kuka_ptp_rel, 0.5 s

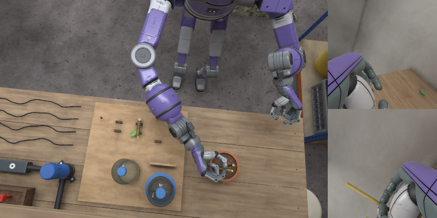R joints 110 19 -92 58 73 14 104, 749 60 1048, 18 98 8, 98 -18 -1, 0, tips 18 37 106, 19 53 108, 6 44 63, -10 42 56. L joints 63 36 -18 134 4 -104 111, 557 248 1032, 77 -28 -57, -34 -94 0, 10, tips 17 -29 106, 18 -64 108, 6 -44 74, -10 -40 66. Torso joints 370. Base. Camera 772 -166 1859, -26 -1 -97, -10 100 1

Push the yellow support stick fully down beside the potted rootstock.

R: PTP_REL {A1 -3.53, A2 -3.30, A3 -2.21, A4 -6.70, A5 -3.85, A6 8.35, A7 2.15}
L: PTP_REL {A1 0.02, A2 -0.01, A3 -0.02, A4 0.04, A5 -0.02, A6 -0.05, A7 0.00}
L: GRIP(10.1)
